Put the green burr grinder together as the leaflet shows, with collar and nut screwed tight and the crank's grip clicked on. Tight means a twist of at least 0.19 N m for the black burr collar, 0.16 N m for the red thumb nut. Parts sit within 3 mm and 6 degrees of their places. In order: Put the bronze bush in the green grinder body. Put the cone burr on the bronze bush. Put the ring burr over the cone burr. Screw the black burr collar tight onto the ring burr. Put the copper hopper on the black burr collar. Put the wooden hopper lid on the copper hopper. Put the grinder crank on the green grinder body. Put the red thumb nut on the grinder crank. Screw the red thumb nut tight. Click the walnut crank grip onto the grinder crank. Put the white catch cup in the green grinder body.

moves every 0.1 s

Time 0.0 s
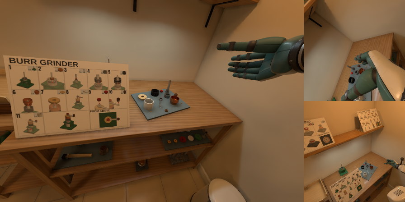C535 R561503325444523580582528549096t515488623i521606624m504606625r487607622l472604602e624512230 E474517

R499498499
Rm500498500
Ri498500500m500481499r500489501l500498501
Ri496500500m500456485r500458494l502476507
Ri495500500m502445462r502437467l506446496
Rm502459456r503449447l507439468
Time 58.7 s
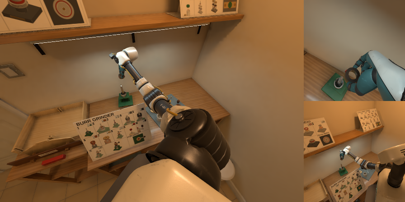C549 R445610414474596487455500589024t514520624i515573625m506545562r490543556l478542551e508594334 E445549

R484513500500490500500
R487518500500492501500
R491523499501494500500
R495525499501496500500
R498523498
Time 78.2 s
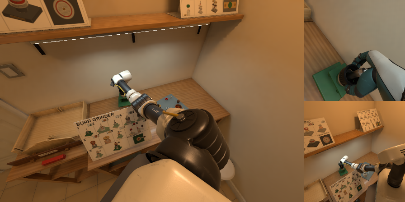C549 R439651415501600501433500574053t516512624i523580625m506580625r490543556l478542551e494596327 E445549

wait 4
R501497498
hold
hold
hold
R501499498
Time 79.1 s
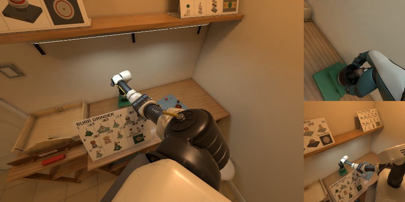C549 R439651415501600501433500574053t516512624i523580625m506580625r490543556l478542551e494597327 E445549

R501500498
R501502498
R500502498
R500501498
R500501498
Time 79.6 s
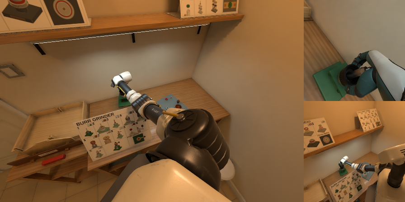C549 R439653415501600501433500574053t515512624i523580625m506580625r490543556l478542551e494597327 E445549

R501501498
hold
hold
R500498497499506500500
R500497496499513501500
R500497496499521501500
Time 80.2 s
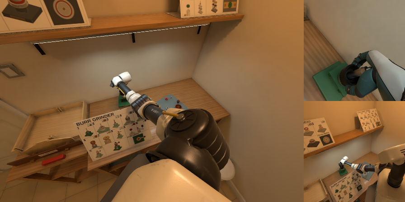C549 R439653414500600500439500579053t514512624i523581625m506580625r490543556l478542551e494598326 E445549

R501497496500527500500
R500497496500531500500t502513499i500492499
R500497497500531500500t502510500i500494500m500494499
R500497497500527500500t500503500i500498500m500497500
R500497497500520500500t500499500i499501500m500501500
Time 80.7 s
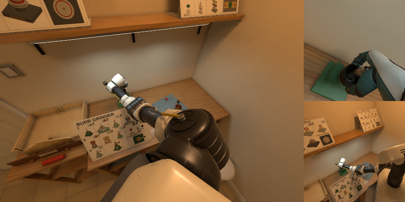C549 R439653414500600500485500599054t514512624i524582625m506582626r490543556l478542551e487597322 E445549

R500497497500507500500t500497500i499502500m500502500
R500497497500492500500t500497500
R501498498500476500500i500501500
R501498498500464500500
R501497499500460500500
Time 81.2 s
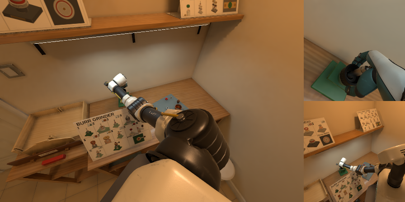C549 R439653414500600500463500593060t514509624i523585625m506585626r490543556l478542551e491599323 E445549

R500497499500460500500t501502500i500499500r500499502l500499502
R500497498500465500500t501505500i500495500r500497510l501497509
R500497498500473501500
R501497498500487501500t501505500i500495500
R501496499500502501500t500503500i500499500m500498499
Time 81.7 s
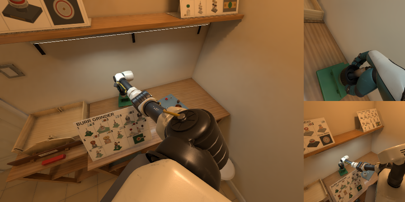C549 R439653414500600500422500563056t515512624i524582625m506584626r490540565l479539559e494593329 E445549

R501497498500518500500t500509499i500497500m500495499r500501498l500501498
R501498498500530500500t500513499i499494500m500493499r500500497l501500497
R500498498500538500500m500494499r500500497l501500497
R500498498501541499500t501513499i499492499m500492499r500500497l501500497
R500498498501539499500t501508499i500495499m500495499r500500499l500500499
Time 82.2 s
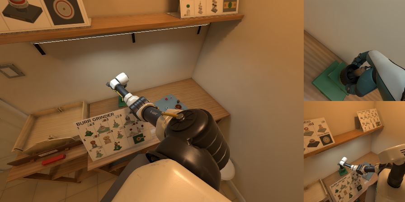C549 R439653414500600500463500593053t515514624i524582626m506583625r490540562l479539556e491598323 E445549

R501498498501531500500t500502500i500499500m500499500r500500501l500500501
R501497498500520500500t500498500i500502500m500502500
R501497498500505500500t500498500i500502500m500502500
R501498498500489500500
R501498498500473500500
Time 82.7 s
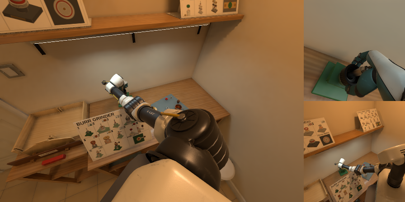C549 R439653414500600500486500599058t514512624i524584625m507585625r490540563l479539557e487597322 E445549

R501498498500462500500
R501497498500459500500m500499500
R500497499500460500500t501504500i499496500m499500500r500500503l500500502
R500497499500467501500t501501500i499499500m500499500
R499497498500475501500t501505500i499497500m500498500r500500501
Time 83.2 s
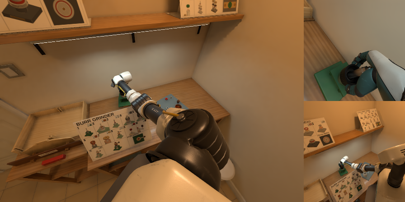C549 R439653414501600500432501573057t515512624i524583625m506585625r490540565l479539558e494595328 E445549

R500497498500490501500t500510499i500496500m500495499r500500497l500501498
R500497498500505500500t500514499i500494500m500494499
R501497498500520500500r500500497l501500497
R501497498500532500500t501514498i499494499m500494499r500500497l501501498
R501498499501539500500l501501498
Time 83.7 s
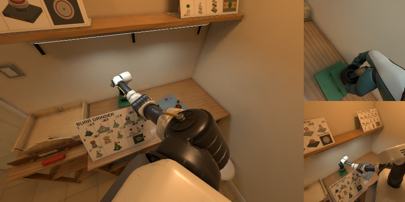C549 R439653414500600499435500576053t515514625i524582626m506583625r490540562l479540556e494598326 E445549

R501498499501541500500i499493499m500493499r500500497l500500498
R501497498501538500500t500507499i500496500m500496500r500500499l500500499
R501497498500530500500t499501500i500499500m500499500r500500501l500499501
R501497498500517500500t499498500i500502500m500502500
R501497498500501500500t499498500i500502500m500502500l500500501
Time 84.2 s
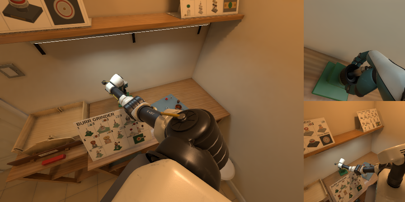C549 R440653414499600500493500600056t516513624i524583625m507584625r490540561l479540555e486596322 E445549

R501498498500485499500t500499500
R501498498500470499500
R501498498500461500500m500498500
R500498499500460501500
R500497499500461501500t499504500i499494500m499500500r500500505l500499504
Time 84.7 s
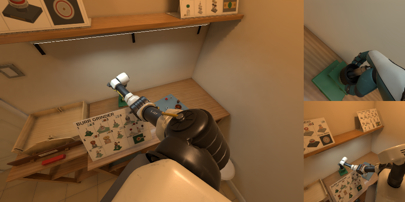C549 R439654414501600500446500584058t516512624i524585625m507585625r490540561l479540555e493598325 E445549

R500497498500468501500m500501500
R500496498500478501500t499500500i499499500m500499500
R500497498500493501500t500505500i500499500m500497500r499500500
R500497498500508500500t500510499i500497500m500494499r500500497l500501498
R500498497500523500500t500514498i500494500m500494499l501500497
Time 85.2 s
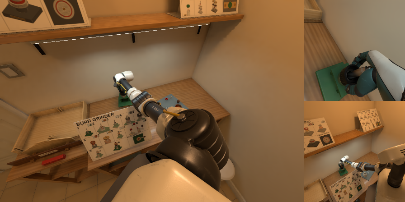C549 R439653414500600500425500566055t515513625i524582625m506583625r490540565l478539559e494595328 E445549

R500498498500534500500r500500497l501501497
R500498498500539500500t501513498i499493499m500493499r500500497l501501498
R500498498500541500500l500500498
R500498498501537500500t501506500i499497500m500496500r500500499l500500499
R501497498501528499500t500499500i500500501m500501500r500500502l500499501
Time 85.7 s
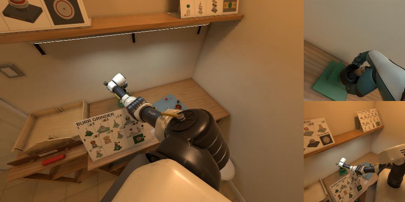C549 R439653414499600500475500597053t515514624i524582625m507583625r490540561l479540555e488597322 E445549

R501497498t500498500i500503500m500503500r500500502
R501498498500498500500t500498500i500502500
R501498498500482500500
R502498498500468500500i500499500m500498500
R501498499500460500500t500498500i500499500r500500501l500500501
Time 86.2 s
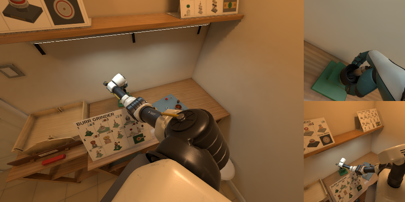C549 R439653414500600500476500597059t515512624i524585625m507586625r490540563l479539556e490598323 E445549

R500498498500459500500r500500502l500500502
R499497498500462501500t500501500m499500500r500500503l500500503
R500497498500470501500t501506500i499498500m500498500r500501501l500500502
R500496498500479501500t501511500i499496500m500496500r500501498l500500499
R500497497500489500500t501514499i499494500m500494499r500500497l501500497
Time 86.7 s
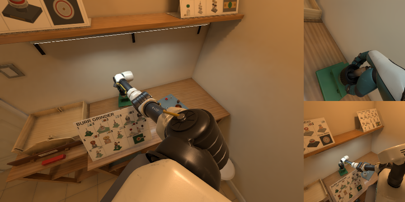C549 R439653414500600500422500562055t515513625i523583625m506584625r490540565l478539559e494594329 E445549

Rr500500497
Rt499513498i500494500m500493499r500500497l501501497
R500497499500500501500t499513498
Rr499500497l500500498
Rr499500497l500500498
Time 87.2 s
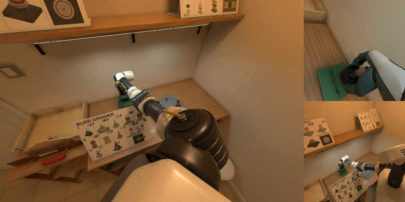C549 R439653414500600500420500560053t516514624i524581626m506582625r490540560l479540555e494593330 E445549

hold
R501497498500504500500t499514498r500501498l500501498
R501497498500510500500
R501497498500520499500
R501498499500531499500r500501499l500501499
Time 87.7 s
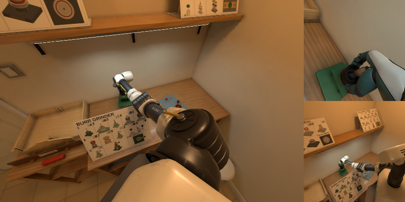C549 R439653414500600500429500571053t515514624i524581626m507583625r490541557l478541552e494596327 E445549

R501498498500538500500
R501497498501541500500
R501498498501540500500t500508499i500497499m500496499
R501497499500532499500t500501500i500499500m500499500
R501497498500519499500t500498500i500501500m500501500
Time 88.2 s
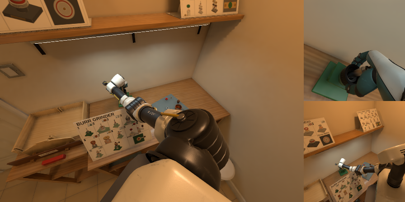C549 R439654414500600500488500599054t515514624i524582625m507584625r490542557l478542551e487596322 E445549

R502497498500502500500t500497500i500502500m500502500
R501498498500486500500
R501498498500471500500
R501498498500462500500t500498500m500498500r500499501l500499501
R500498498500459500500r500499502l501498502
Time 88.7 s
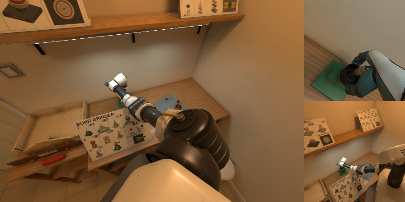C549 R440654414500600500459500591059t515511624i525585625m507586625r490541557l478541552e491599324 E445549

R500497498500461501500t500505500i499500500m499495500r500499509l501498508
R499497498500468501500t500505500i499498500m499499500
R500497498500476501500t500509500i499496500m499497500r500500504l500500503
R500497497500491501500t500512499i499494500m500495499r500501498l500500498
R501497498500507500500i500495500r500500497
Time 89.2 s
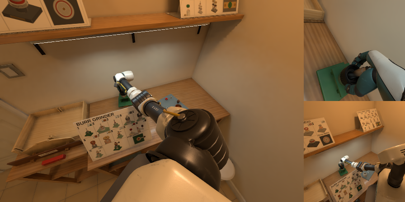C549 R439654414500600500422500562055t516513625i524582625m506583625r490540564l479539558e494594329 E445549

R500498499500522500500t499513498i500493499m500493498r500500497l501501498
R500498499500533500500t500513498r500500497l501501498
R501498498501539500500m500493499l501501498
R501497498501542500500r500500497l500500498
R501497499501538500500t500506500i499497500m500496500r500500499l500500499
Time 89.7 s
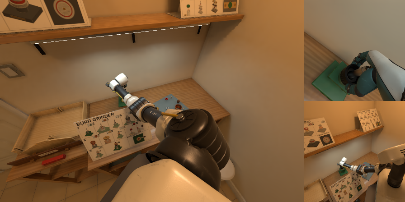C549 R439654414500600500460500592053t515515624i524582625m506584625r490541560l479540554e490599323 E445549

R501497499500529500500t500499500i500499500m500499500r500500501l500500501
R501497498500515500500t500497500i500502500m500502500
R502497498500500499500
R502498498500483499500
R501498498500469500500
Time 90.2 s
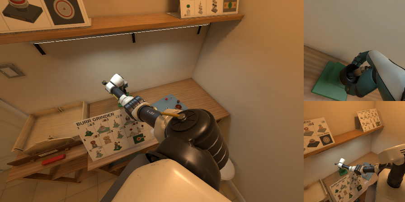C549 R440653414500600500488500599058t515512624i524584625m507585625r490541561l479540555e487596322 E445549

R501498498500461501500m500498500
R500497498500459501500
R499497498501462501500t500504500i499499500m500495500r500499506l500499505
R499497498501469501500t500503500i499498500m500499500r500500505l500499504
R500497498500479501500t500508499i499496500m500497499r500500502l500499502
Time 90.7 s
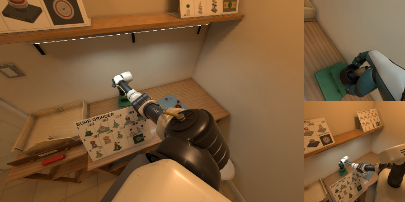C549 R439654414500600501426500568056t515512624i524584625m506583625r490540565l479539559e494595328 E445549

R500497498500495500500t500512499i500494500m500495499r500500497l500500497
R500497498500510500500t500513499i500494500l501500497
R500497498500524500500t499514499i500493500m500493499r500500497
R501497498500534500500t501514498i499494500r500500497l501501498
R501498498500540500500l500501498
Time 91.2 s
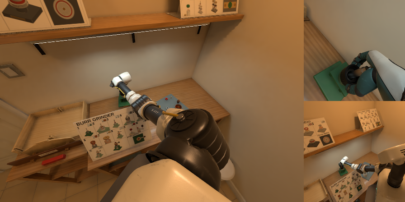C549 R439653414500600500443500582053t515514624i524582625m507583625r491540561l479539555e493598325 E445549

R501498498500542500500t501512499l500500498
R501497498501536500500t500505500i500497500m500497500l500499500
R501497498501527500500t499499500i501500500m500501500r500500501l500500501
R501498498500512499500t499497500i500502500m500502500l500500502
R501498498500496499500m500502500
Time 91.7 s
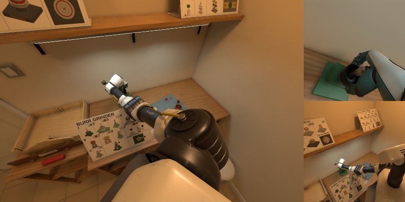C549 R440654414500600500493500600056t515513625i525583626m507585625r491540560l479540555e486595322 E445549

R501498498500480500500
R501498498500467500500
R501498499500460500500m500498500
R500497498500459500500
R500497498500462501500t500504500i499500500m499495500r499500505l500499504
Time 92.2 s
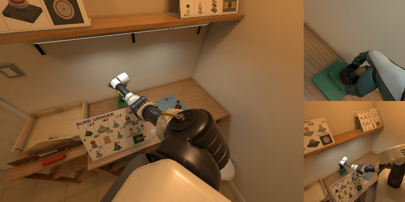C549 R439654414501600500442500582058t515511625i524585626m507585625r491540561l479540556e493598325 E445549

R500496498500470501500m499495500
R500497498500482501500t500501500i500499500m500499500
R499497498500498501500t500505499i500497500m500498499r500501500l500501500
R500497498500513500500t501511499i500494500m500496499r500500497l501500497
R500498497500526500500t501513499i500494500m500495499l501501497
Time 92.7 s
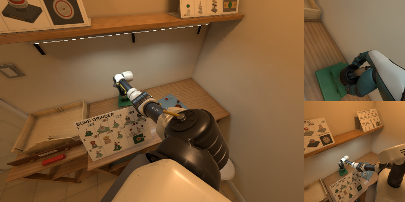C549 R439654414500600500425500566055t514512624i524583626m506583625r490540565l478539559e494595328 E445549

R500498498500535500500t501514499i500493500m500493499r500500497
R500498498500540500500r500500497l501501497
R500498498500542500500t502510499i499494499m500494499l500500498
R500497498501535500500t501504500i499498500m500498500r500500501l500499500
R500497498501524500500t500499500i500501500m500501500l500500502
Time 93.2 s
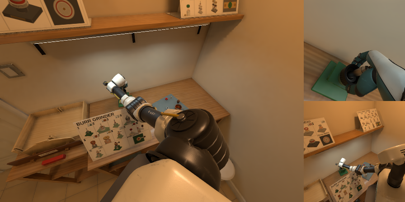C549 R439654414500600500479500598053t514514624i524582625m506583625r490540560l479540555e487597322 E445549

R501497498500509500500t500498500i500502500m500502500
R501498498500494499500
R501498498500477499500i500501500
R501498498500465500500
R502498499500459500500i500499500
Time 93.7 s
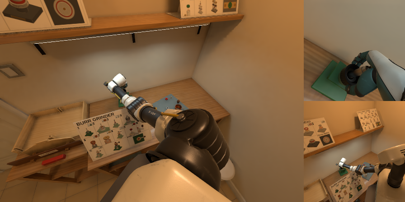C549 R439654414500600500465500594058t514512625i524585626m506585625r490540563l479540557e490598323 E445549

R501497499500459501500
R500497498500464501500t501504500i499495500m500495500r500500504l500499503
R499497498500472501500
R500497498500482501500t501499500i499500500m500495500
Rt500504500i500499500m500499500r500501500l501500500
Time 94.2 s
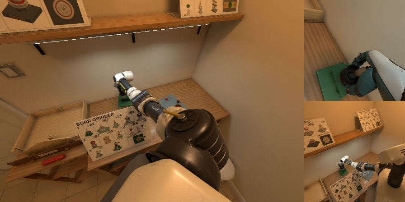C549 R439654414500600500421500561056t515512625i523582626m506582625r490540566l478539560e494593330 E445549

R501497497500498500500t500510499i500497500m500498500r500500497l501501498
Rt500515498i500494499m500496499
R500497498r500500497l501500497
Rt500514498i500492499m500493498r500500497l501500497
Rr500500497
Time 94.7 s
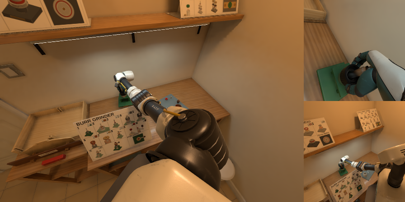C549 R439654414500600500420500560054t515514624i524582625m506583625r490540563l479539557e494592330 E445549

R500497498501501500500i499493500r500500497l500500498
R500497498500506500500r500500497l500500498
R501497498500513500500
R501497498500524500500m501494499r500501497l500501498
R501497498501533500500
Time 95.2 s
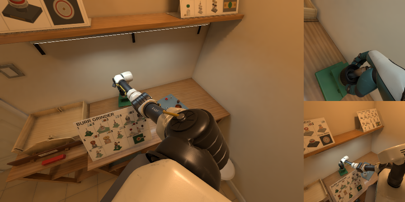C549 R439654414500600500432500573053t514513624i524582625m506582625r490540558l479540553e494596327 E445549

R501497498501539500500
R501497498500541500500t501513498l500501499
R501497498500537500500t500506500i499497500m500497500
R501497498500528499500t500499500i499500500m499500500l500500501
Rt500497500i500502500m500502500l500499501
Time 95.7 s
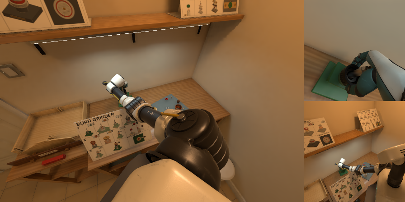C549 R439654414499600500485500599054t514513624i524582626m507583625r490541557l478541552e486596322 E445549

R501497498500498500500
R501498498500482500500
R501499498500468500500
R501499498500460500500
R500498498500459500500
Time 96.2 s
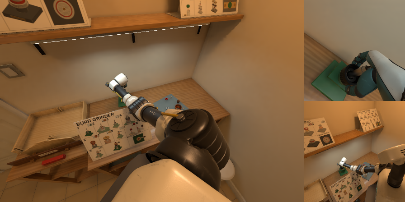C549 R439654414500600500455501590059t514511624i524584626m507585625r490541557l478540553e491598324 E445549

R500497498500463501500t501505500i500495500m500495500r500499509l501499507
R500496498500470501500m499500500
R500497498500480501500i500495500m500501500
R500497498500496501500i499499500m500498500
R501497498500512500500t499509499i499497499m500495499r500501499l500500499
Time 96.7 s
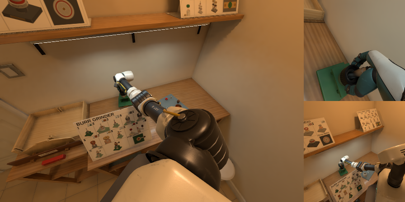C549 R439654414500600500422500563056t516512624i524582626m506584625r490540566l479539560e494593329 E445549

R501498498500526500500t500514499i499495500m500493499r500500497l500500497
R500498498500535500500i499494500l501500497
R501498498501539500500t501514498i499493499m500493499r500500497
R501498498501541500500t501511499i500494499m500494499l501500498
R501498498500535500500t500504500i500497500m500497500r500500499l500500499
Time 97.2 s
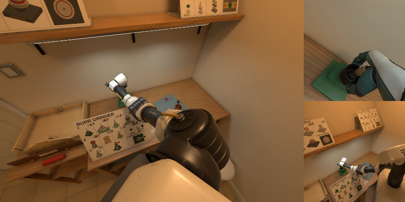C549 R439654414500600500471500596053t515514624i524582625m507583625r491540562l479539556e490598323 E445549

R500497498500526500500t500499500i500500501m500501500r500500501l499500501
R501497498500510499500t500497500i499502500m500502500r500500502
R501498498500495499500t500498500
R501498498500479500500
R501498498500466501500m500499500
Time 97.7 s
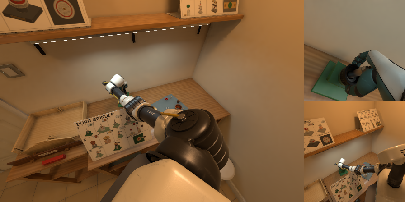C549 R439654414500600500480500598058t515511624i524585625m507585625r491540564l478539557e488597322 E445549

R501498499500459500500
R500497498500459500500m500498500
R499496498501464501500t500505500i500495500m499500500r499500503l501500502
R500497498501471501500
R500497498500483501500t500503500i500499500m500498500r500500501
